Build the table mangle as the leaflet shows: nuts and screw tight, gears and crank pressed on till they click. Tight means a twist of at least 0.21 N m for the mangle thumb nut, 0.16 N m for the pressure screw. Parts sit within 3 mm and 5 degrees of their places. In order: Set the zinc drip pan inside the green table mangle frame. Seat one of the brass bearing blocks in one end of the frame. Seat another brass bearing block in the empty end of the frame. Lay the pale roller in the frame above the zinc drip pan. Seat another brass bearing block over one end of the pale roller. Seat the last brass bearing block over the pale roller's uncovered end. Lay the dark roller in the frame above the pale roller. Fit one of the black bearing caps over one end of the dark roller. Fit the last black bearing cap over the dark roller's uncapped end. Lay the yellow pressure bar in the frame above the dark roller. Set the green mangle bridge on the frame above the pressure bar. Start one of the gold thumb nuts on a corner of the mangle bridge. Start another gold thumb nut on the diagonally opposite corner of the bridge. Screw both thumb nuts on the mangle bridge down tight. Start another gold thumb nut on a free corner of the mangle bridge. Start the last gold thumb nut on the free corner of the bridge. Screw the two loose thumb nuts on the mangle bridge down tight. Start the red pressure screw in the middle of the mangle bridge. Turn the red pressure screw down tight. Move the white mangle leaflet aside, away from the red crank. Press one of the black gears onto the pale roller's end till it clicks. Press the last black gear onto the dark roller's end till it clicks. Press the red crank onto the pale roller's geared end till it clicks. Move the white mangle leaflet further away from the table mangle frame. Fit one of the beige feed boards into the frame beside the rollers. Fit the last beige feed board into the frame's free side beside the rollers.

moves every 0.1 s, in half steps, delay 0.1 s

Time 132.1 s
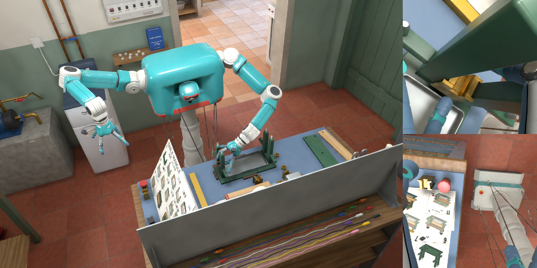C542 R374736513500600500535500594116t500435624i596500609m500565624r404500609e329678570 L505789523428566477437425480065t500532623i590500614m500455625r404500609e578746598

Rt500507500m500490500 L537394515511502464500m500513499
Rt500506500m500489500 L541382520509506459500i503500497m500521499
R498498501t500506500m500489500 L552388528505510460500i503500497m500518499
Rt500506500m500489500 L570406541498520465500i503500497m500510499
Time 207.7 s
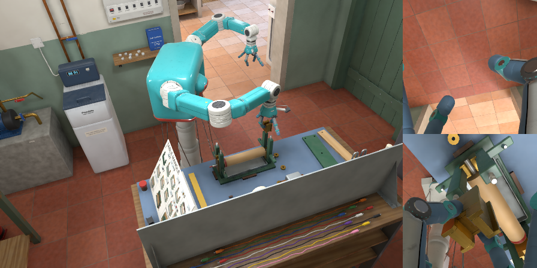C542 R565752541500600499411500455023t500482621i585500617m500518621r419500620e505696503 L563753703500600500432500427052t500533623i592500612m500467623r405500610e515703759

R503522497t500515493m500478487
R499518503t500514494m500479489
R498522501t500513494m500481490
R498530501
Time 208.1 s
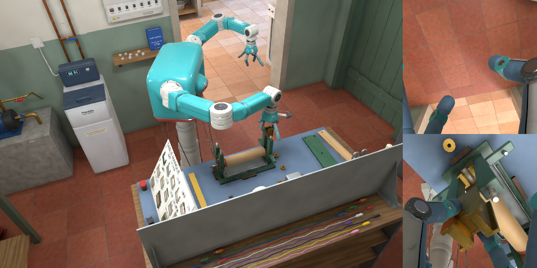C542 R566759540500600498409499458024t500481623i585500617m500518622r419500620e506699504 L563753703500600500432500427052t500533623i592500612m500467623r405500610e515703759

R498528501m500482491
Rm500483491
R499498503t500512494
hold
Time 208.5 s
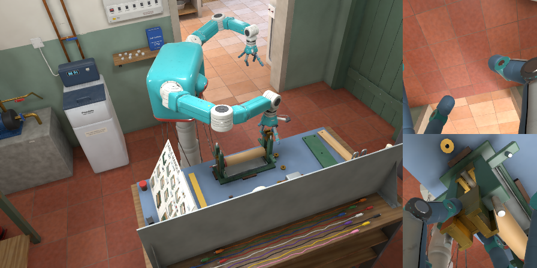C542 R566765540500600498409499458024t500481623i585500617m500518622r419500620e506702504 L563753703500600500432500427052t500533623i592500612m500467623r405500610e515703759

hold
R506508506m500483492
R514520510
R519518512
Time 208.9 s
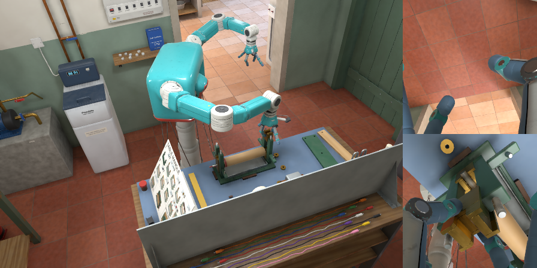C542 R566766540500600498409499458024t500482622i585500617m500520622r419500620e506702504 L563753703500600500432500427052t500533623i592500612m500467623r405500610e515703759

R524512513t500506497m500484493r497500498
R522506514t500499501m500491497r499500499
R519504512502500495500t500493503m500494498r499500500
R513504508507502489500t500492503m500492498
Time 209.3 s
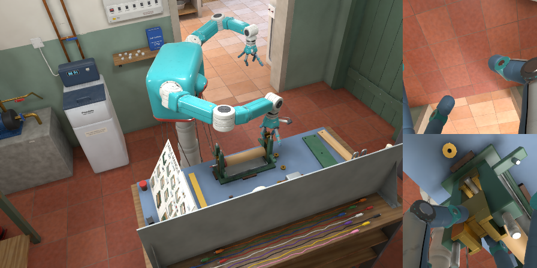C542 R569769541499600497409498458028t500489619i585500617m500530625r419500620e509704507 L562753703500600500432500427052t500533623i592500612m500467623r405500610e515703759

R506504504510504482500m500488497
R498500501514506472500t500496501m500488497 L500498500
R495498498515506465500t500493500i503500498m500490496r496500498
R495498498515506465500t500492501i505500496m500490496r491500494
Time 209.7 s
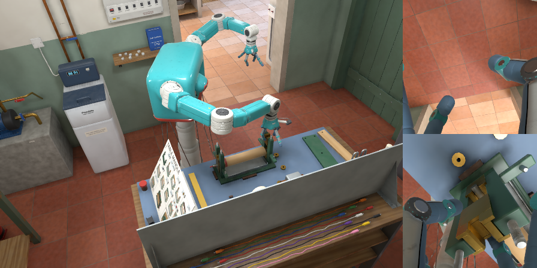C542 R570770542512599503409512461042t500481622i585500617m500536626r418500620e505705502 L563753703500600500432500427052t500533623i592500612m500467623r405500610e515703759

R497496499515506465500t500493501i507500494m500490496e449500458
R497494499517506462500t500494501i507500495m500491496r490500493
R497496499517506462500t500494500m500492496
R496498499515506463500t500495500m500491496r494500495
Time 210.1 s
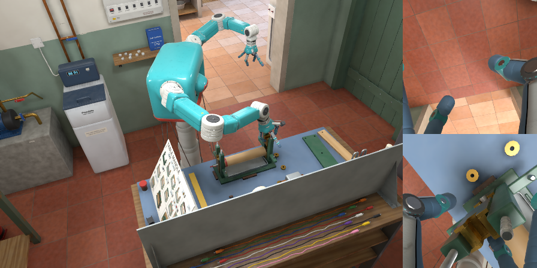C542 R569770541537592512414539468051t500472623i589500615m500537624r410500614e494706493 L563753703500600500432500427052t500533623i592500612m500467623r405500610e515703759

R495498498515506463500i504500496m500490497r497500497
R495500498513504464500i504500497m500489497r497500497
R493504498512502466500m500488498r498500498
R493508498512500468500m500487498
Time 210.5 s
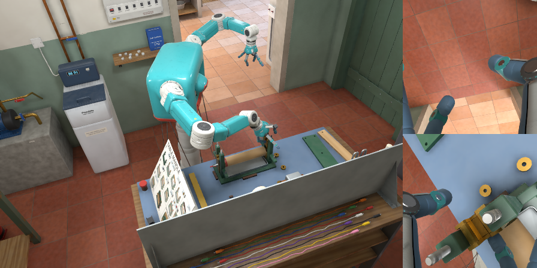C542 R568771541560578519426563476056t500468623i594500610m500537622r406500611e484710487 L563753703500600500432500427052t500533623i592500612m500467623r405500610e515703759

R496510499512500473500m500487498
R500512500507500483500m500487498r499500499
R503514501m500487498
R505516502501500496500
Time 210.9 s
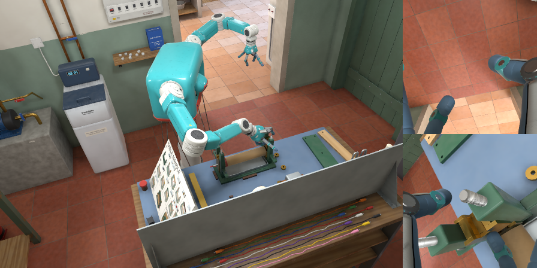C542 R566773540572565523438576480054t500468623i596500609m500535622r404500609e476717484 L562753703500600500432500427052t500533623i592500612m500467623r405500610e515703759

R505514502m500488499
R505510502
R505506502
R505502502
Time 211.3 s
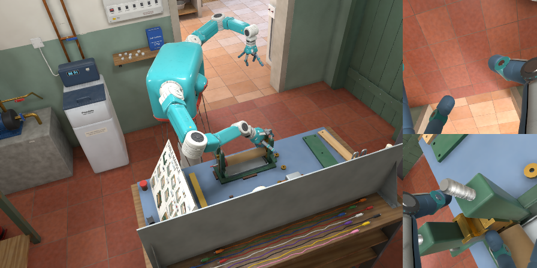C542 R566777540572565523438576480052t500468623i596500609m500533623r404500608e476719484 L562753703500600500432500427052t500533623i592500612m500467623r405500610e515703759

Rm500490499
hold
hold
hold
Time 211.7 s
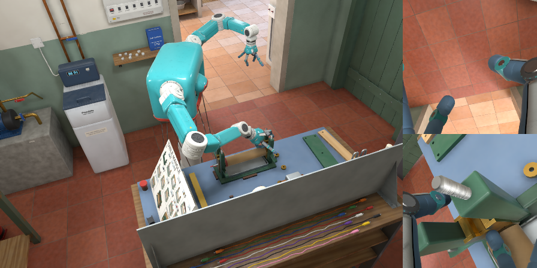C542 R566778540573565523438576480053t500468623i596500609m500534624r404500608e476720484 L563753703500600500432500427052t500533623i592500612m500467623r405500610e515703759

Rm500488497
R501494502
R484486497500500500500e489482493
R467472490499500504500m500488497
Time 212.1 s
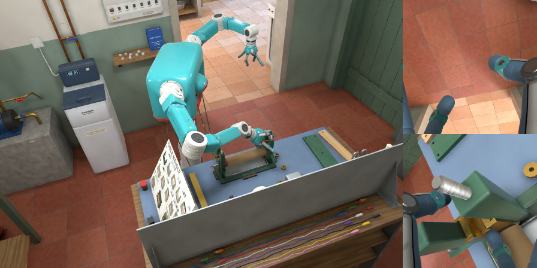C542 R566777540573565523439576480052t500467623i596500609m500534624r404500608e475720484 L563753703500600500432500427052t500533623i592500612m500467623r405500610e515703759

R459452485493500522500m500498499
R459434485485500537500m500506501
R467434490486498539500m500509502
R475450494490498531500
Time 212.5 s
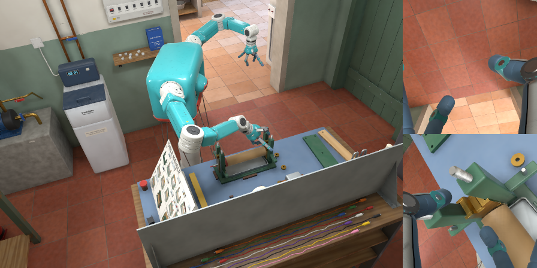C542 R558768537563575520429566477044t500467623i596500609m500525621r404500608e473706483 L563753703500600500432500427052t500533623i592500612m500467623r405500610e515703759

R486470496494500519500
R493488498
hold
Rm500501500
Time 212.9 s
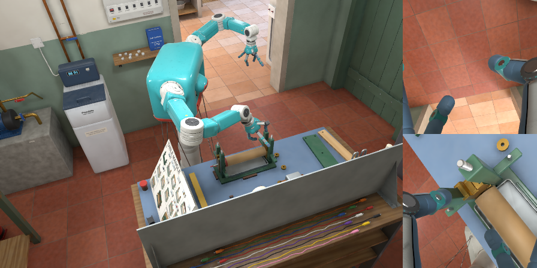C542 R555761536551585516420553474051t500467623i596500609m500532623r404500608e474700483 L563753703500600500432500427052t500533623i592500612m500467623r405500610e515703759

hold
Rt500495501i497500502m500505501r503500502
Rt500483504i490500508m500517504r510500508
Rt500469502i483500512m500531502r517500512
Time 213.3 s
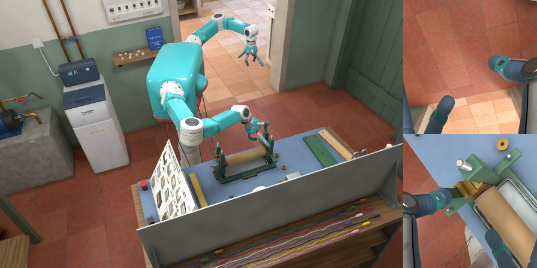C542 R555762536551585516420553474053t500467623i596500609m500533623r404500609e474700483 L563753703500600500432500427052t500533623i592500612m500467623r405500610e515703759

Rt500469500i480500512m500535499r520500513
Rt500476497r516500509
Rt500487497
Rm500505498
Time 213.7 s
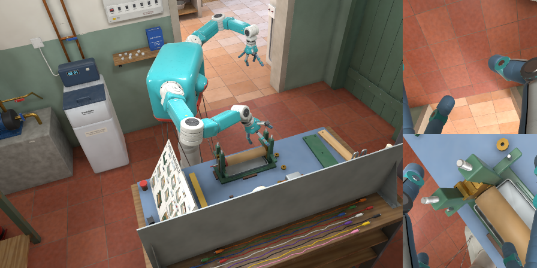C542 R555762536551585516420553474121t500433625i577500622m500567625r423500621e474700483 L563753703500600500432500427052t500533623i592500612m500467623r405500610e515703759

Ri498500501m500502499
R497496499500498500500t500503499i495500500m500498499r504500500
R495488480497494503500t500512499i487500500m500489499r512500500
R491480456490488508500t500512500i488500500m500489500
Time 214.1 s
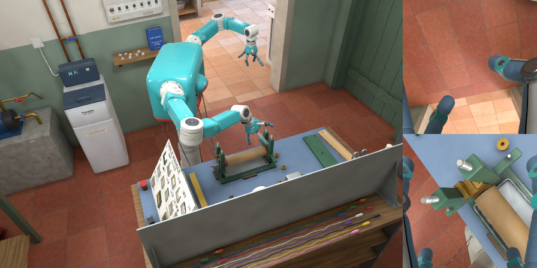C542 R555762536551585516420553474126t500428623i572500623m500572623r428500623e474700483 L563753703500600500432500427052t500533623i592500612m500467623r405500610e515703759

R486480429485480512500t500510500i489500500m500489500r511500500
R483488409482474515500t500507500i489500500m500489500r510500500
R481502397481470517500t500506500i495500500m500496500r509500500
R480520395481468519500t500505500i496500500m500496500r504500500
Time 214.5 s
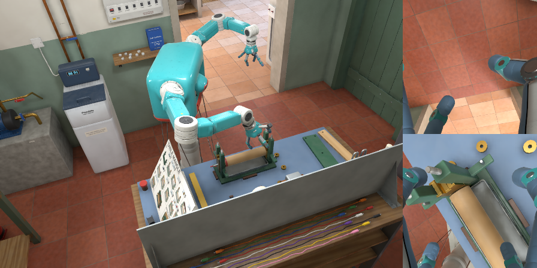C542 R552759522542590513420543458103t500442623i558500623m500558623r442500624e468696482 L563753703500600500432500427052t500533623i592500612m500467623r405500610e515703759

R481536398483470519500t500504500i497500500m500497500r503500500e493500498
R481548403485470518500t500498500i493500500m500493500r505500500
R484554406484470516500t500498500i498500500m500499500r501500500
R483560409487470517500t500501500i497500500m500497500r502500500
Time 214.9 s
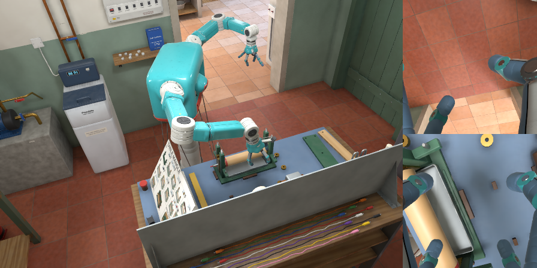C542 R548766500527596509427526437093t500446623i552500623m500553623r447500624e466696482 L563753703500600500432500427052t500533623i592500612m500467623r405500610e515703759

R483558409487470517500t500509500i489500500m500489500r511500500
R483558409489470517500t500502500i498500500m500498500r502500500
R484556410491472516500t500501500i503500500m500502500r498500500
R485554416493474515500
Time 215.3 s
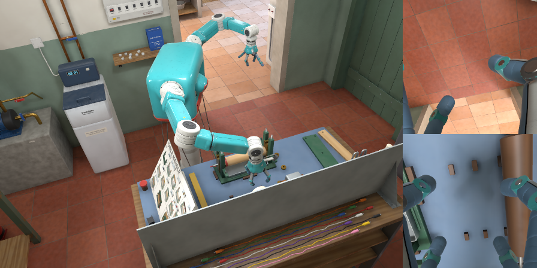C542 R544779479512599504441511420082t500450623i545500623m500546624r454500624e470703482 L563753703500600500432500427052t500533623i592500612m500467623r405500610e515703759

R488542434494478513500
R490528453495484510500
R493514473496490506500
hold
